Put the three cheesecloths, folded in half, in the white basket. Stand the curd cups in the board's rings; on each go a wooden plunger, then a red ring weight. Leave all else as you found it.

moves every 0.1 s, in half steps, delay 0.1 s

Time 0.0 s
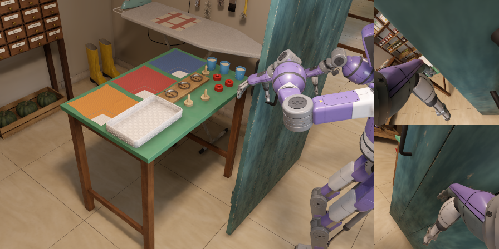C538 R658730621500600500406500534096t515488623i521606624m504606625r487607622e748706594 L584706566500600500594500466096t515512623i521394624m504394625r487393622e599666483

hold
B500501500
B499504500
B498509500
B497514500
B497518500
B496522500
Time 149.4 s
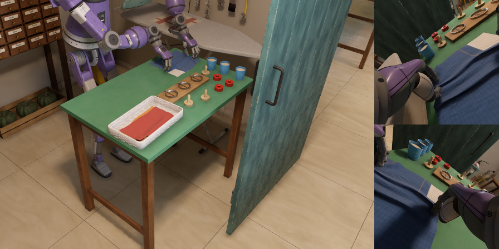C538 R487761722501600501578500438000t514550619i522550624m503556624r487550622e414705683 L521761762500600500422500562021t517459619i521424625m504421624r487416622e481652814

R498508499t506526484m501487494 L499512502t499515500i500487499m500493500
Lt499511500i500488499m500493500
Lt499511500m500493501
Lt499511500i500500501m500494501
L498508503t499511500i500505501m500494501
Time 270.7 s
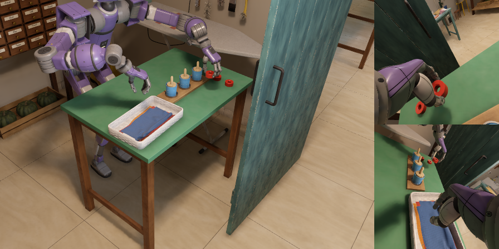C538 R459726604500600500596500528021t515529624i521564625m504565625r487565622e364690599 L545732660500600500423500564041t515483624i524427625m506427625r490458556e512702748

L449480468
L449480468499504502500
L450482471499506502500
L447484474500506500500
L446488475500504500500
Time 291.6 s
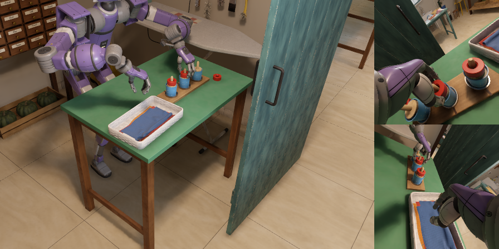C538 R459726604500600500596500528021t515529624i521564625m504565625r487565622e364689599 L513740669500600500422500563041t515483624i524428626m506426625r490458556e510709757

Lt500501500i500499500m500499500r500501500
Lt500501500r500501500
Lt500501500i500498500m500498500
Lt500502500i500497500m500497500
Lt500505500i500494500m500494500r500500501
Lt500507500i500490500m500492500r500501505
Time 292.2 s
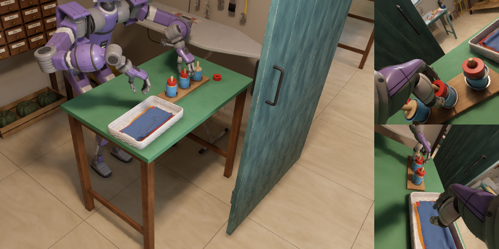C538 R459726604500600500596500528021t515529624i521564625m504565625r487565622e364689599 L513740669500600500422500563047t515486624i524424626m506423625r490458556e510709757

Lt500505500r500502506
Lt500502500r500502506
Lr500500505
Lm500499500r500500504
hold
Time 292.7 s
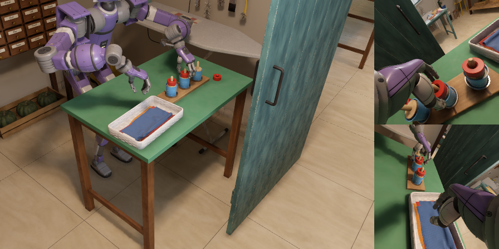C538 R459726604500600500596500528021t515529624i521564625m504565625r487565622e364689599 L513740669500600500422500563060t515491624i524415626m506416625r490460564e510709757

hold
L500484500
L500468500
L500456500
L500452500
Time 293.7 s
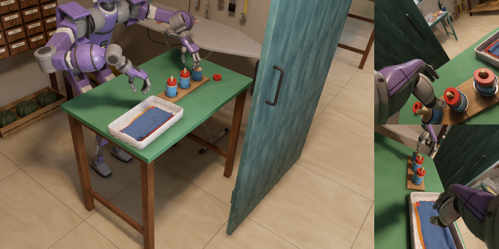C538 R459726604500600500596500528021t515529624i521564625m504565625r487565622e364689599 L520726671500600500423500563061t515491624i524415626m506415625r490460566e512703757

L553498522500502500500
L549500524500502500500
L550500527500502500500
L550500529500502500500e497486535
L549500531500502500500
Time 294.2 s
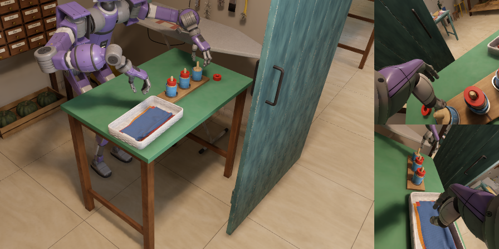C538 R459726604500600500596500528021t515529624i521564625m504565625r487565622e364689599 L532725676500600500424500565061t515491624i524415626m506415625r490460566e511702764

L546500531498502499500
L545500533498502499500
L544504537500504500500
L546508539
L547512541500502500500
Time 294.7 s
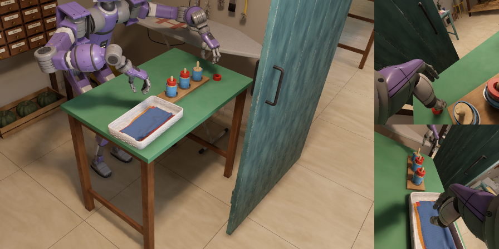C538 R459726604500600500596500528021t515529624i521564625m504565625r487565622e364690599 L545725685500600500426500567061t515491624i524415626m506415625r490460566e510699772

L543514539501504498500
L540518540501504498500
L535522533
L529528528500502500500
L522534521
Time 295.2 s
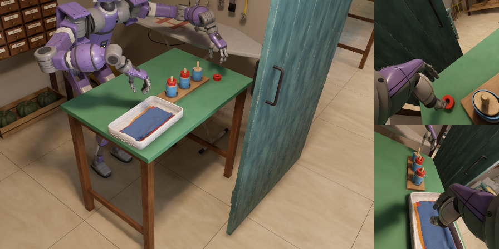C538 R459726604500600500596500528021t515529624i521564625m504565625r487565622e364690599 L556730695500600500428500569061t515491624i524415626m506415625r490460566e508699778

L517544517500502500500
L512554514
L506558509
L502558504
L502556501
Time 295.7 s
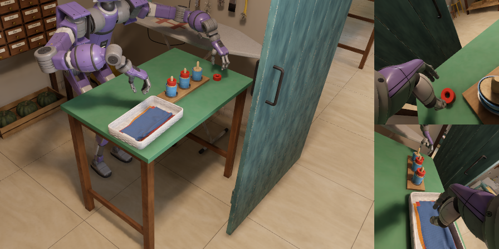C538 R459726604500600500596500528021t515529624i521564625m504565625r487565622e364690599 L561742700500600500429500570061t515491624i524415626m506415625r490460566e506702781

L500554500e497510500
L500552500
L500544500
L498536499
L500526500
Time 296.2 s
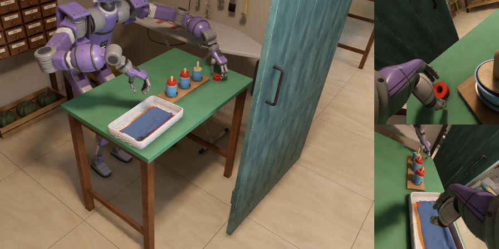C538 R459726604500600500596500528021t515529624i521564625m504565625r487565622e364690599 L561756700500600500429500570061t515491624i524415626m506415625r490460566e505705781

hold
L500504500
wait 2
Lt500495500i500504500m500505500
hold
Lt500495500i500504500m500505500
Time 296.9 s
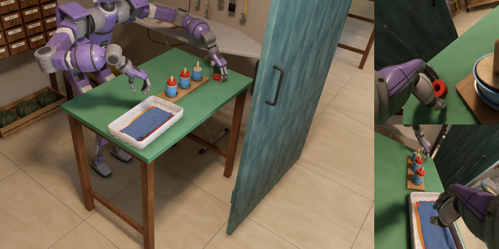C538 R459726604500600500596500528021t515529624i521564625m504565625r487565622e364690599 L561759700500600500429500570061t515491624i524415626m506416625r490460566e505707781

Lt500496500i500505500m500505500
Lt500496500i500505500m500505500
Lt500496500i500505500m500505500
Lt500496500i500506500m500505500
Lt500500499i500506500m500501500
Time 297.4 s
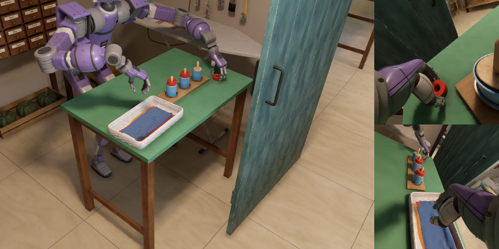C538 R459726604500600500596500528021t515529624i521564625m504565625r487565622e364690599 L561759700500600500429500570045t515484625i524423626m506424626r490460566e505707781

Lt500498499i500502499m500502499
Lt501491499i499504499m500504499r500499499
Lt501484498i499505499m500507498r500500497
Lt501483498i499507499m500507498
Lt501483497i499509498m500508498r500500497
Lm500509498r500500497
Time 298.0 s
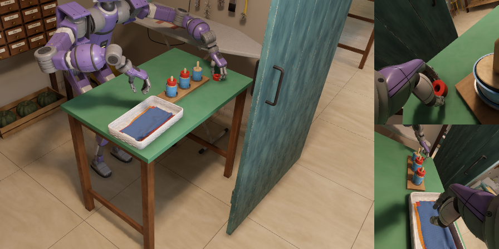C538 R459726604500600500596500528021t515529624i521564625m504565625r487565622e364690599 L561759700500600500429500570041t515482624i524426626m506426625r490460564e505707781

hold
Lr500499497
hold
hold
L500486500r500499497
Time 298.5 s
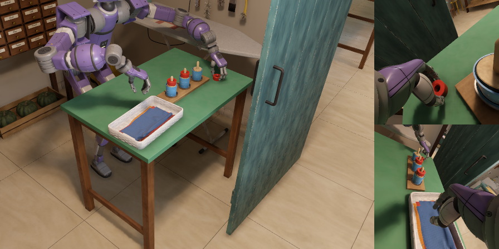C538 R459726604500600500596500528021t515529624i521564625m504565625r487565622e364690599 L561759700500600500429500570041t515482624i524426625m506426625r490459559e505707781

L500472500
L501454498498502499500
L500444500
L500438500
L500440500500498500500
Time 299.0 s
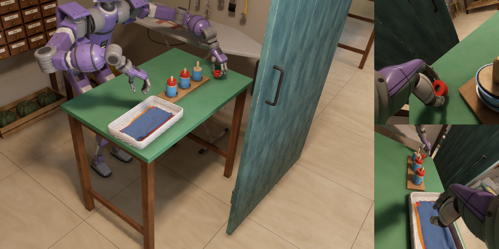C538 R459726604500600500596500528021t515529624i521564625m504565625r487565622e364690599 L561751700500600500429501571041t515482624i524426625m506426626r490458556e505704782

L496440499
L491440499500496500500
L490444497
L488446496500496500500
L479452495500494500500
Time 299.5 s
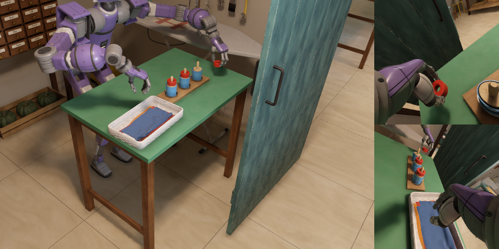C538 R459726604500600500596500528021t515529624i521564625m504565625r487565622e364690599 L559736699500600499428501569041t515482624i524426625m506426626r490458556e506700782

L469460492502492501500e502482504
L457464488500492500500
L449472485500492500500
L447482484500492500500
L447490484500494500500
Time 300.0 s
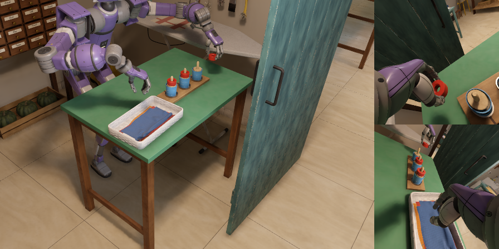C538 R459726604500600500596500528021t515529624i521564625m504565625r487565622e364690599 L551726697501600500424501564041t515482624i524426625m506426626r490458556e507696782

L445496484502494501500
L445500484502494501500
L449500485
L459502488499498502500
L470506490499500502500
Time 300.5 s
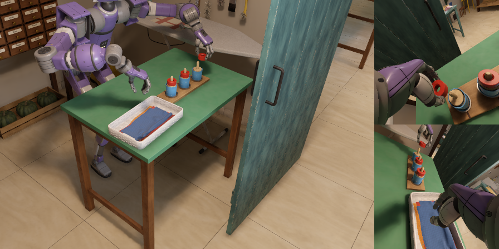C538 R459726604500600500596500528021t515529624i521564625m504565625r487565622e364690599 L537724693501600500420501560041t515482624i524426625m506426626r490458556e508697780

L479510492
L489508495502502501500
hold
hold
hold
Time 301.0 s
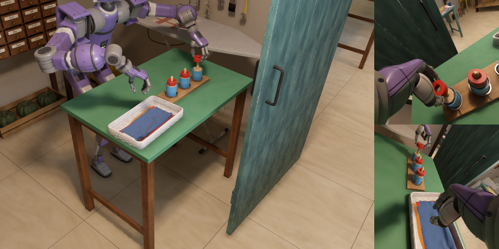C538 R459726604500600500596500528021t515529624i521564625m504565625r487565622e364690599 L531726691500600500420500560041t515482624i524426625m506426626r490458556e508699779

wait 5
L500500500498500499500
L500502500
L499506502
L499508502
L500508500
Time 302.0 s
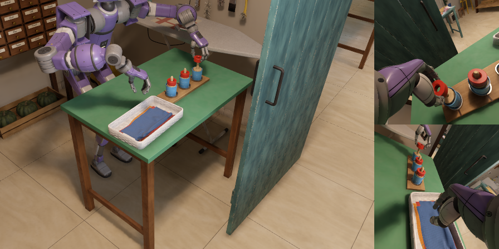C538 R459726604500600500596500528021t515529624i521564625m504565625r487565622e364690599 L531727691500600499420501560041t515482624i524426625m506426626r490458556e507699780

L498508499
L498510499
L500510500
L500510500
L500508500
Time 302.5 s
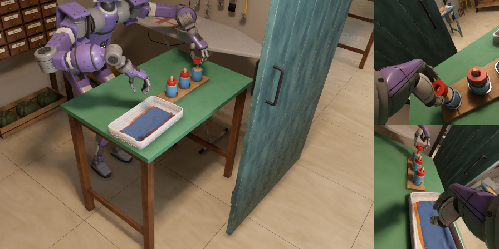C538 R459726604500600500596500528021t515529624i521564625m504565625r487565622e364690599 L531730691500600499420501560041t515482624i524426625m506426626r490458556e507700780

L500508500
L500508500
L500510500
L500510500
L500510500
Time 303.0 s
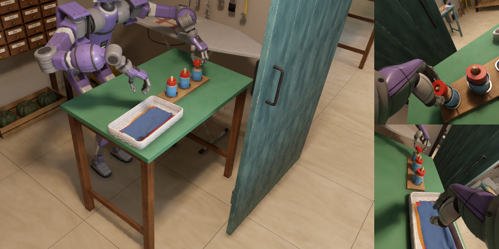C538 R459726604500600500596500528021t515529624i521564625m504565625r487565622e364690599 L531733691500600499420501560041t515482624i524426625m506426626r490458556e507701780

L500508500
L500508500
L500510500
L500510500
L500510500
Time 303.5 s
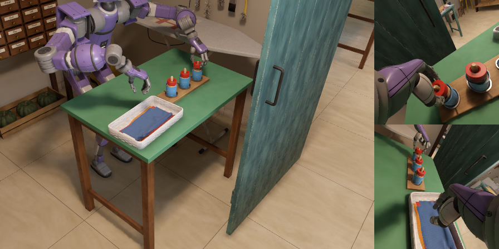C538 R459726604500600500596500528021t515529624i521564625m504565625r487565622e364690599 L531736691500600499420501560041t515482624i524426625m506426626r490458556e506701781

L500510500
L500510500
L500508500
L500506500
L500506500
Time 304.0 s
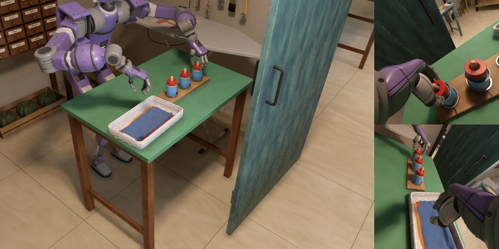C538 R459726604500600500596500528021t515529624i521564625m504565625r487565622e364690599 L531739691500600499420501560041t515482624i524426625m506426626r490458556e506702781

L500498500
hold
hold
hold
hold
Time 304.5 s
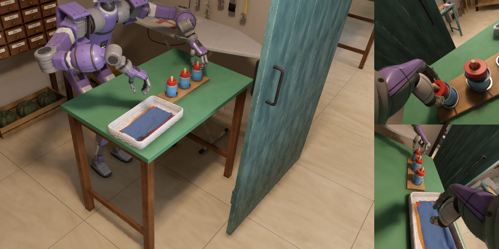C538 R459726604500600500596500528021t515529624i521564625m504565625r487565622e364690599 L531739691500600499420500560041t515482624i524426625m506426626r490458556e506703781

hold
L500500500t500485497i499507499m500508497r500499500
Lt500493499i500503500m500504499
L499500502t500501500i500499500m500499500r500501500
Lr500501500
Lt500502500i500498500m500498500
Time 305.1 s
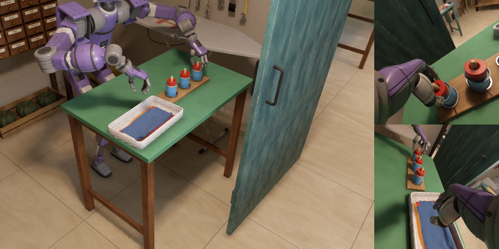C538 R459726604500600500596500528021t515529624i521564625m504565625r487565622e364690599 L531739691500600499420501560043t515483624i524425626m506425626r490458556e506703781

Lt500502500i500498500m500498500
Lt500504500i500496500m500496500
Lt500508500i500491500m500490500r500501504
Lr500501505
Lt500504500r500500507
Lm500499500r500501506
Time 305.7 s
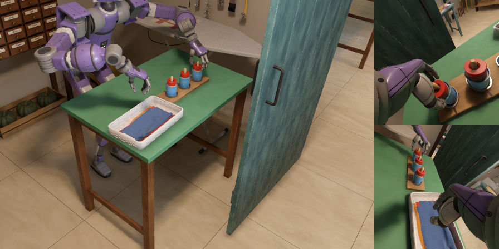C538 R459726604500600500596500528021t515529624i521564625m504565625r487565622e364690599 L531739691500600499420501560061t515491624i524416626m506415626r490459560e506702781

hold
Lr500501503
hold
hold
R496496499t500496500i500505500m500504500r500504500 L501488498t500504500i499496500m500496500
R492492501t500490500i500510500m500509500r500510500 L501474498t500509500i499490500m500491500
